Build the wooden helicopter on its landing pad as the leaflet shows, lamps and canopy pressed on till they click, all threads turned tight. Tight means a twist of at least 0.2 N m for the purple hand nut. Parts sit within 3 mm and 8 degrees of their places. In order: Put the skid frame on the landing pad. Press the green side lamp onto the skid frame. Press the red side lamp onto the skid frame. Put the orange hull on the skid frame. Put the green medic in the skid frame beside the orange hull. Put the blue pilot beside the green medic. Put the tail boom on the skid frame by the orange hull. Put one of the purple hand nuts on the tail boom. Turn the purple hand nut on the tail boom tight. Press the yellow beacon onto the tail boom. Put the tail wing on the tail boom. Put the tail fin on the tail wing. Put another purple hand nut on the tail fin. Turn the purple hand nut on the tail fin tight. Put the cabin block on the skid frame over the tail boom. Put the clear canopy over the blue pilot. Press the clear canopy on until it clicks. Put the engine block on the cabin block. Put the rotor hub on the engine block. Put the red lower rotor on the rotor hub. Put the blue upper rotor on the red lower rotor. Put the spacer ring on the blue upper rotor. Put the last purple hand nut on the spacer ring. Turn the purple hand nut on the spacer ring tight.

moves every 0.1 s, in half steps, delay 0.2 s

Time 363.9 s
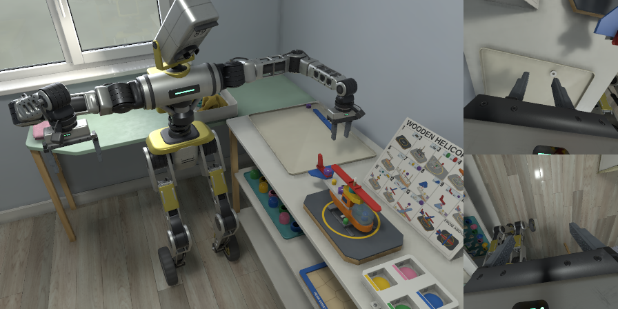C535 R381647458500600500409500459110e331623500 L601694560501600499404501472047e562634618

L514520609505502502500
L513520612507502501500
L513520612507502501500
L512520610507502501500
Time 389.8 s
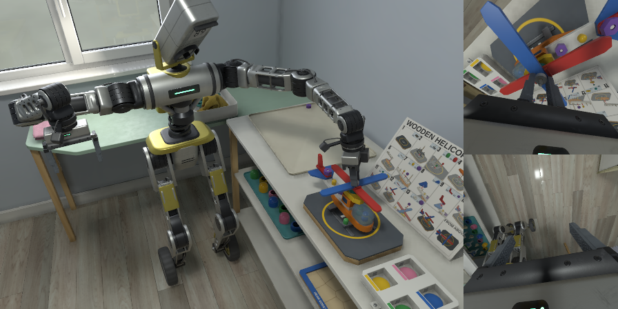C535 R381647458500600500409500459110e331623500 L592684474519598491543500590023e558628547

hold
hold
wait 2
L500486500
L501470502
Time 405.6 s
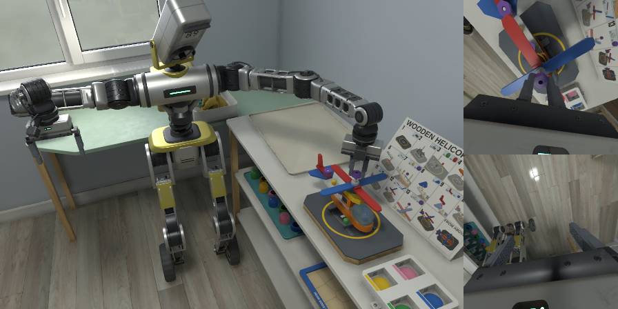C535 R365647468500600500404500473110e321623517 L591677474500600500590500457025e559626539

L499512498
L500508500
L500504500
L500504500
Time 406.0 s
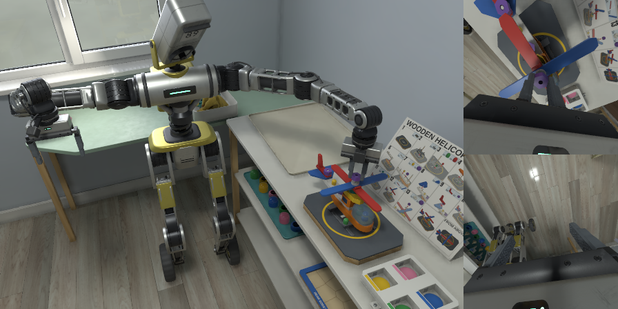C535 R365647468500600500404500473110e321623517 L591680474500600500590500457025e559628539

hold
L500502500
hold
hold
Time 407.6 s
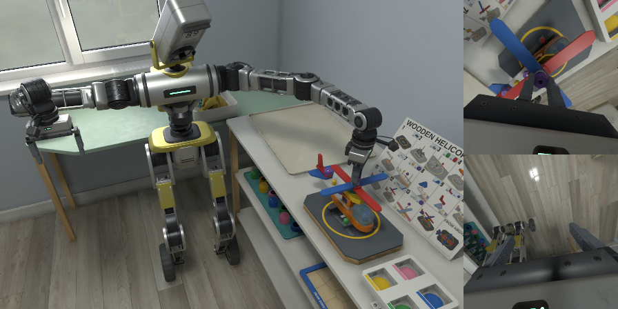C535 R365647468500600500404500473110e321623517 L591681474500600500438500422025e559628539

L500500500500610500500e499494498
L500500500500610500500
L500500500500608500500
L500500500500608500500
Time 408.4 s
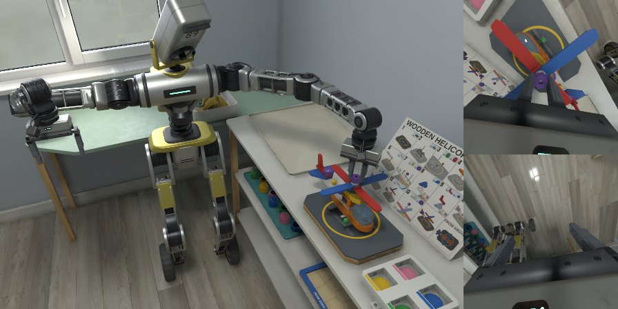C535 R365647468500600500404500473110e321623517 L591681474500600500423500563025e559628538

L500500500500610500500
L500500500500608500500
L500500500500608500500
L500500500500610500500
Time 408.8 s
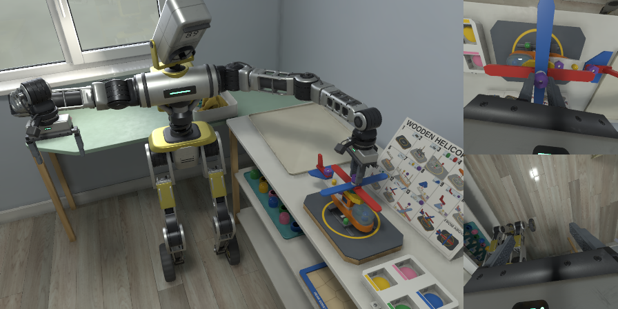C535 R365647468500600500404500473110e321623517 L591681474500600500491500600025e559628539

L500500500500610500500e500496500
L500500500500602500500
L500500500500564500500
L500500500500518500513
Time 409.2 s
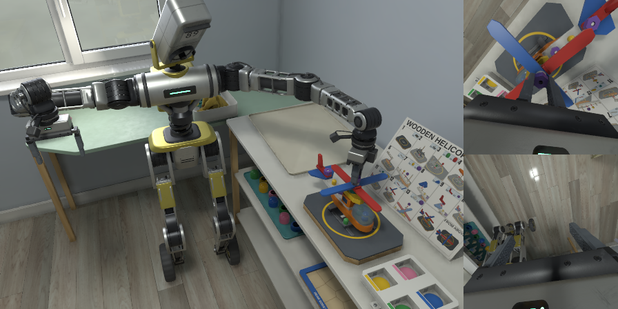C535 R365647468500600500404500473110e321623517 L591681474500600500565500576025e559629539

L500500500500460500500
L500500500500414500500
L502500499500394500500
L502500499500390500500e497492499
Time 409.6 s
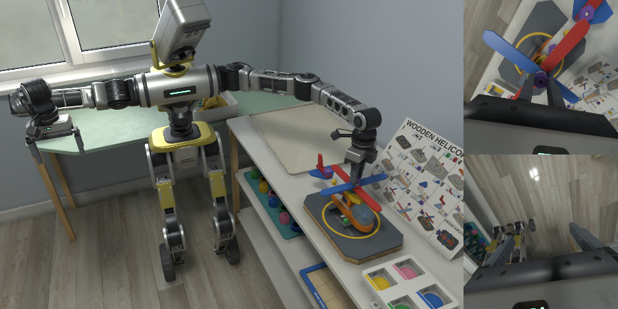C535 R365647468500600500404500473110e321623517 L591681474500600500563500578025e559629539

L500500500500390500500
L500500500500390500500
L500500500500390500500
L500500500500390500500
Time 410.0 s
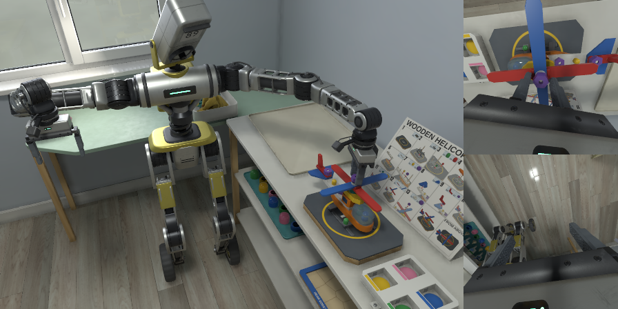C535 R365647468500600500404500473110e321623517 L591681474500600500488500599038e559628539

L498500501500390500500
L500500500500390500500e499494498
L500500500500390500500
L500500500500390500500
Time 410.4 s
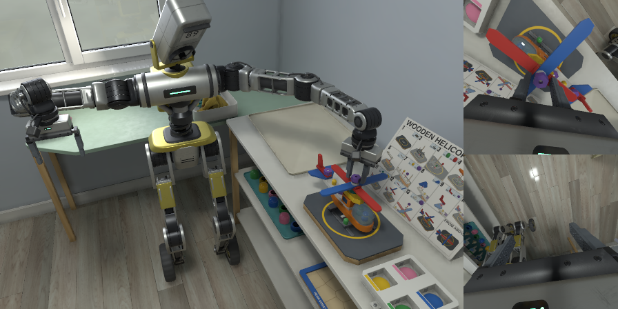C535 R365647468500600500404500473110e321623517 L591681474500600500420500560038e559629539

L500500500500390500500
L500500500500388500500
L500500500500390500500
L500500500500390500500e499496498
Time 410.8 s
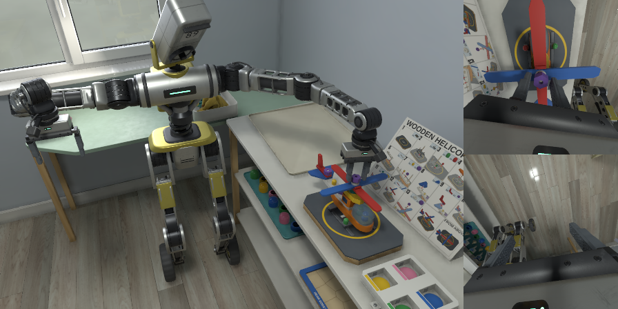C535 R365647468500600500404500473110e321623517 L591681474500600500401500484038e559628539

L500500500500390500500
L500500500500390500500
L500500500500390500500
L500500500500390500500e499496503
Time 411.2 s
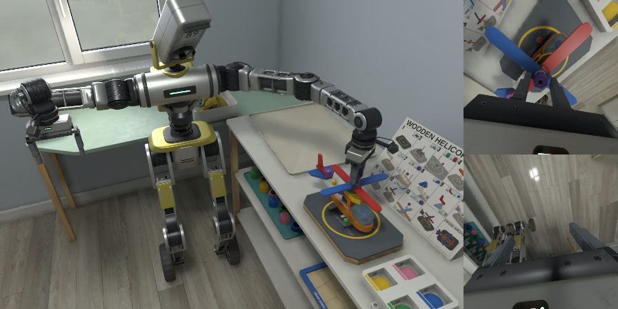C535 R365647468500600500404500473110e321623517 L591681474500600500443500418038e559628538

L500500500500390500500
L500500500500390500500
L500500500500390500500
L500500500499390498500
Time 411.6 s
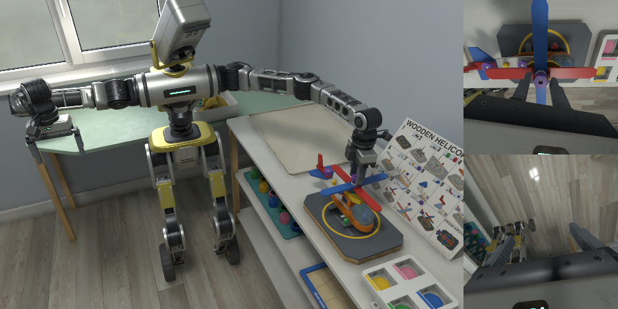C535 R365647468500600500404500473110e321623517 L591681474500600500520500402038e559628538

L500500500499390498500e502492504
L500500500500396500500
L500498500500434500500
L500500500500476500500
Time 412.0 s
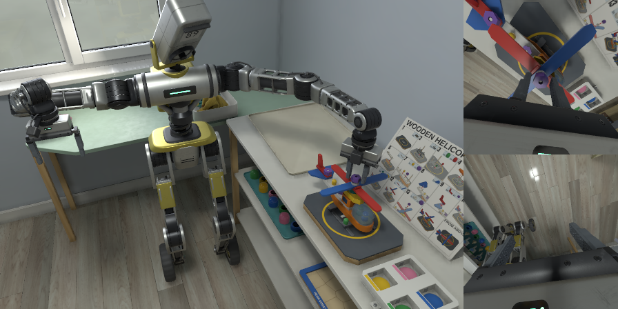C535 R365647468500600500404500473110e321623517 L591681474500600500584500446038e559628539

hold
hold
L500500500500544500483
L500500500500590500500
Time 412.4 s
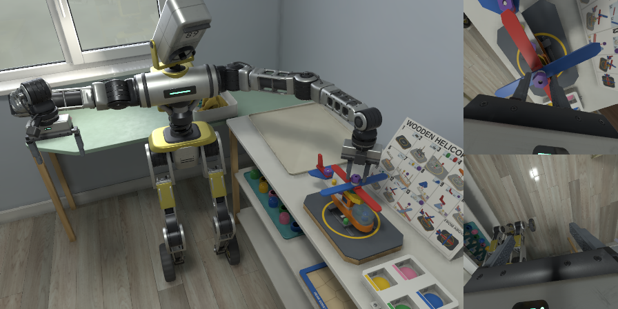C535 R365647468500600500404500473110e321623517 L591681474500600500593500464038e559627539

L500500500500610500500
L500500500500610500500
L500500500500610500500e501494497
L500500500500610500490
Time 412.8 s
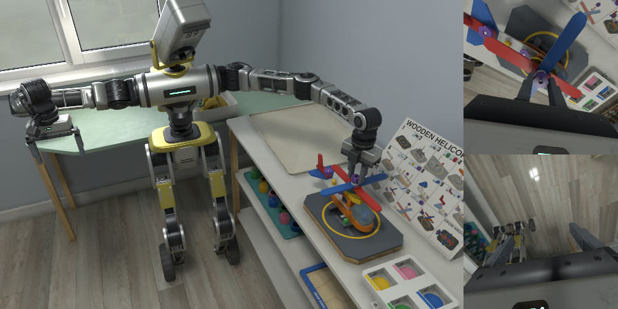C535 R365647468500600500404500473110e321623517 L591681474500600500555500416029e559628539

L500500500500610500500
L500502500500610500500
L500502500500610500500
L500502500502610499500
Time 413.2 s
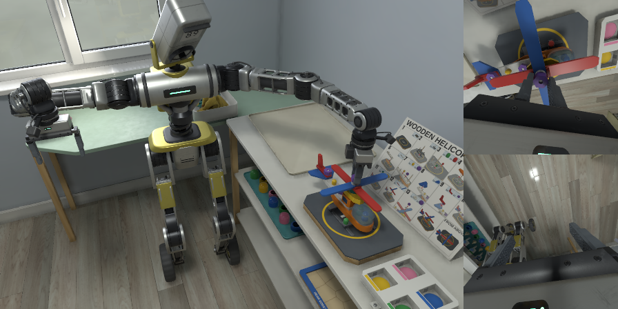C535 R365647468500600500404500473110e321623517 L591681474500600500478500402029e559628539

L500502500502610499500
L500502500500610500500e501496497
L500502500500610500500
L500502500502610499500
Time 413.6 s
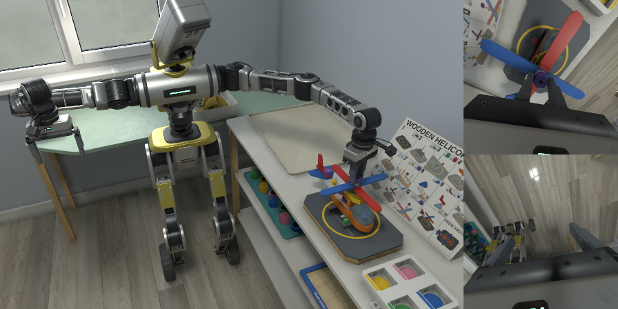C535 R365647468500600500404500473110e321623517 L591681474500600500415500448029e559629539

L500502500502612499500
L500502500500612500500
L500502500500610500500e500498500
L500502500502610499500
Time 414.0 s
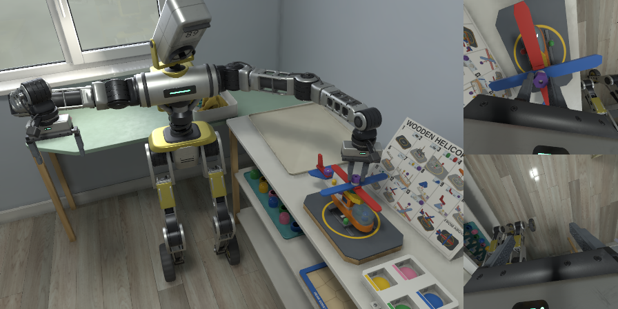C535 R365647468500600500404500473110e321623517 L591681474500600500403500526029e559629539

L500502500500610500500
L500502500500610500500
L500502500500610500500
L500502500500610500500e500496496
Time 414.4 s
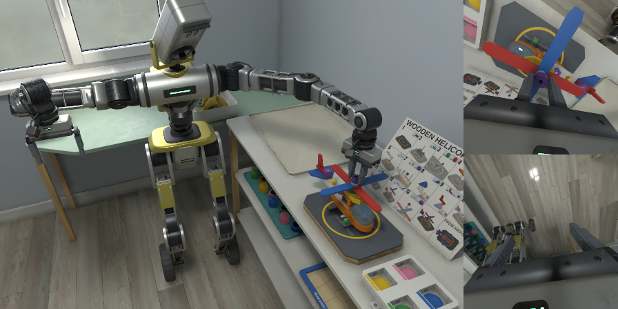C535 R365647468500600500404500473110e321623517 L591681474500600500452500588029e559629539

L500502500500610500500
L500502500500610500500
L500502500500610500500
L500502500500604500500
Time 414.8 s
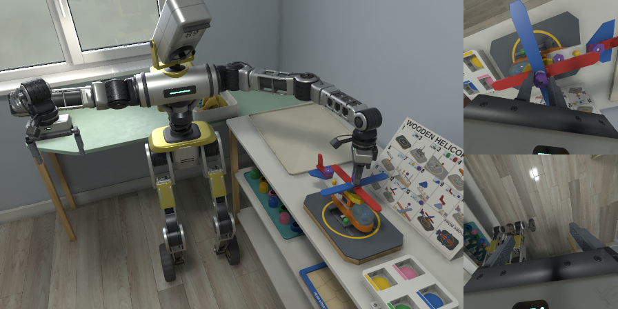C535 R365647468500600500404500473110e321623517 L591681474500600500529500596029e559628539

L500502500500566500500
L500502500500518500510
L500502500500460500509e500496500
L500500500500414500500
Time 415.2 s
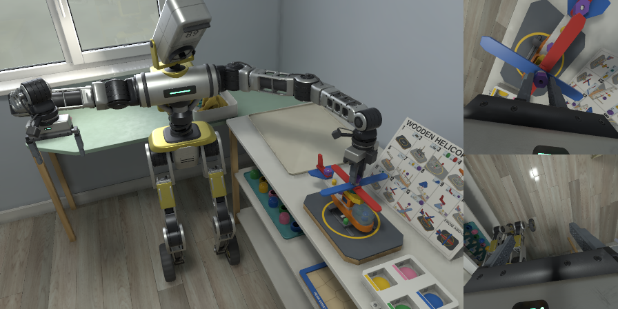C535 R365647468500600500404500473110e321623517 L591681474500600500578500563029e559629539

L500498500500394500500
L500500500500390500500
L500500500500390500500e500494500
L500500500499390498500
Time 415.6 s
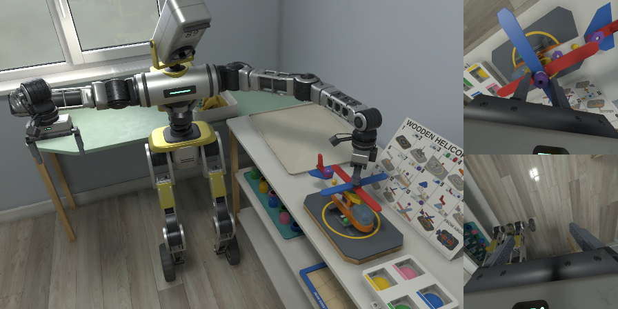C535 R365647468500600500404500473110e321623517 L591682474500600500528500596038e559629539

L500498500499390498500
L500500500500390500500
L500500500501390502500
L500500500500390500500e499498498
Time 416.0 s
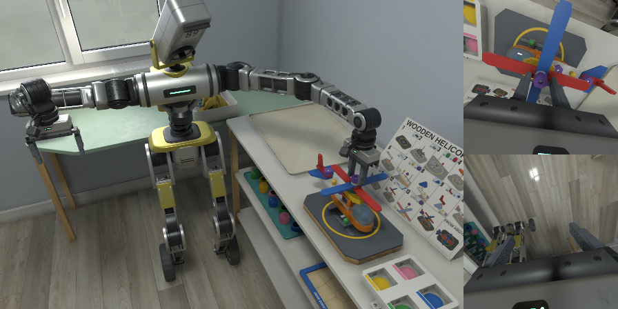C535 R365647468500600500404500473110e321623517 L591681474500600500450501587038e559628539

L500500500500390500500
L500500500500390500500
L500502500500390500500
L499500498500390500500e498496501
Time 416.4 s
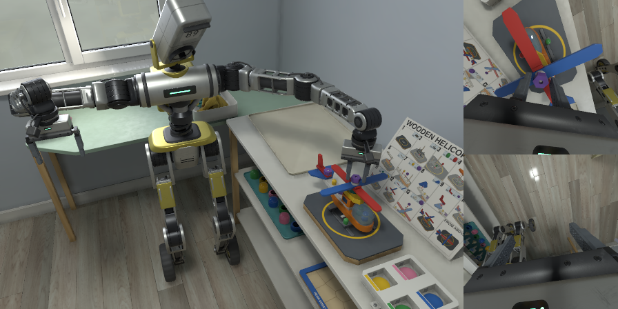C535 R365647468500600500404500473110e321623517 L591681474500600500403500524038e559628539

L500498500500388500500
L500498500500390500500
L500502500500390500500
L500502500500390500500e499496503
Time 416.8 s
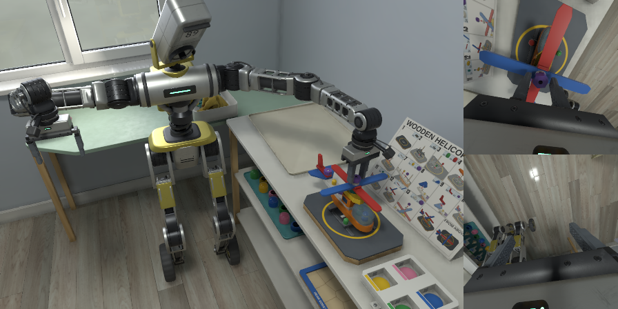C535 R365647468500600500404500473110e321623517 L591681474500600500416500446038e559628538

L500500500500390500500
L500498500500390500500
L500500500500390500500
L500500500500390500500
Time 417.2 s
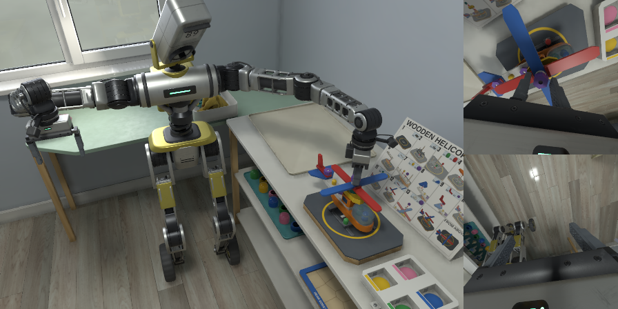C535 R365647468500600500404500473110e321623517 L591681474500600500480500402038e559628538

L500500500500390500500e499494503
L501500502500390500500
L500500500500390500500
L500500500500396500500
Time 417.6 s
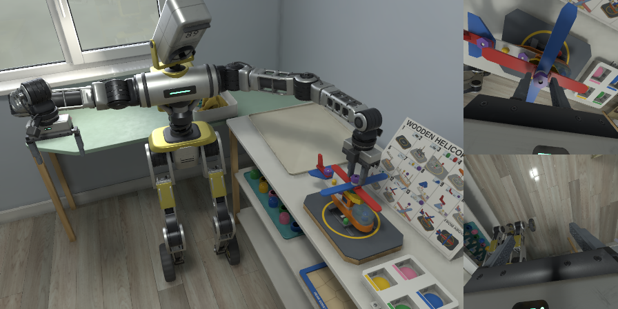C535 R365647468500600500404500473110e321623517 L591682474500600500557500418038e559628538

L500500500500434500500
hold
L500500500500496500500
hold
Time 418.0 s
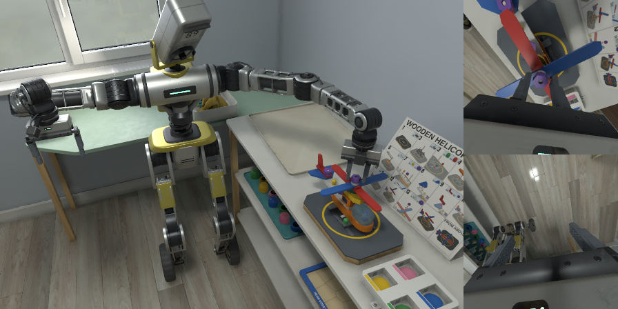C535 R365647468500600500404500473110e321623517 L591681474499600500593500463038e559628539

hold
L500500500500546500483
L500500500500590500500e499496498
L500500500500608500500
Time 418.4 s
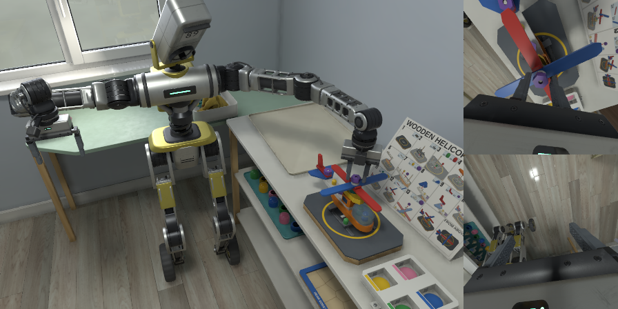C535 R365647468500600500404500473110e321623517 L591681474500600500592500461037e559628539

L500500500500610500500
L500500500500610500500
L500500500500610500490
L500500500500610500500e500498500
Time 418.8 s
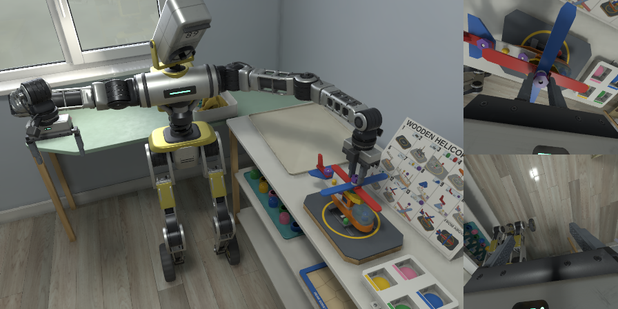C535 R365647468500600500404500473110e321623517 L591681474500600500537500407029e559628538

L500500500500610500500
L500500500500610500500
L500500500500612500500
L500502500500612500500e500496500
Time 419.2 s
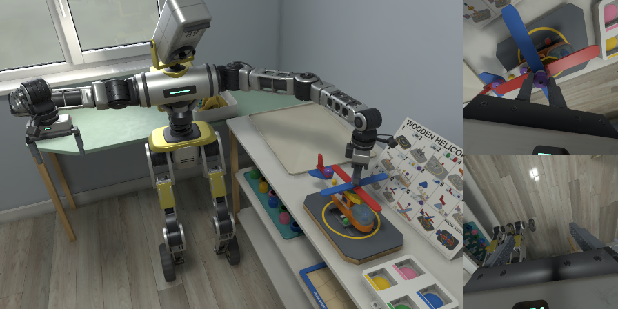C535 R365647468500600500404500473110e321623517 L591681474500600500459500409029e559628539

L500502500500610500500
L500502500500610500500
L500502500500610500500
L500502500500610500500
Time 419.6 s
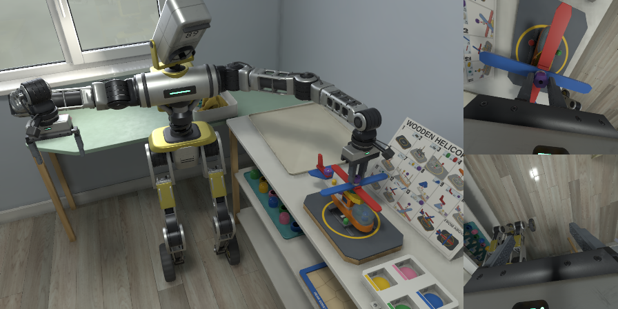C535 R365647468500600500404500473110e321623517 L591681474500600500406500466029e559628539

L500502500500610500500
L500502500500610500500e501496497
L500502500500610500500
L500502500500610500500
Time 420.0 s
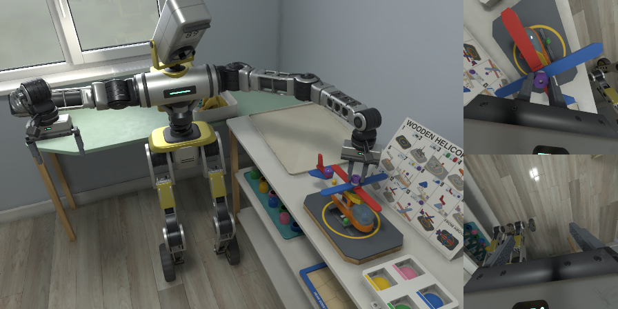C535 R365647468500600500404500473110e321623517 L591682474500600500410500545029e559629539

L500502500500610500500
L500502500500610500500
L500502500500610500500
L500502500500612500500e500494496
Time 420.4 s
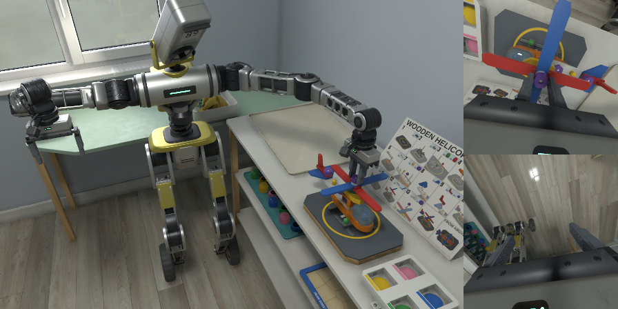C535 R365647468500600500404500473110e321623517 L591682474500600500470501595029e559629539

L500502500502612499500
L500502500502610499500
L500502500500602500500
L500502500500566500500
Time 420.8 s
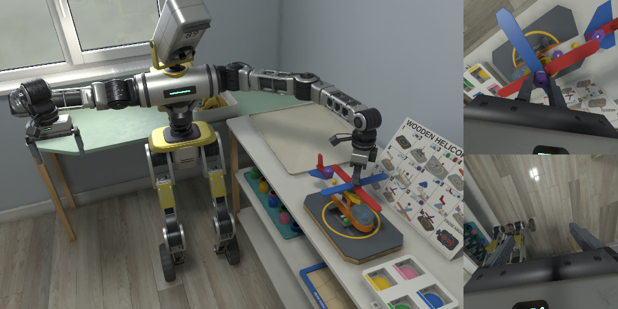C535 R365647468500600500404500473110e321623517 L591682474500600500548500587029e559628539

L500502500500518500510
L500502500500460500500
L500500500500414500500
L500498500500394500500e500494496
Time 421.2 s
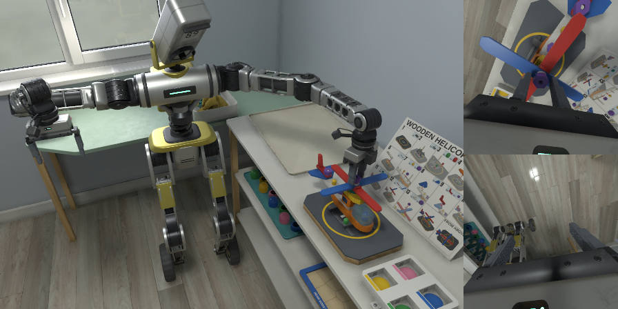C535 R365647468500600500404500473110e321623517 L591682474500600500575500566039e559629539

L500498500500390500500
L499498498500390500500
L500500500500390500500
L500502500500390500500
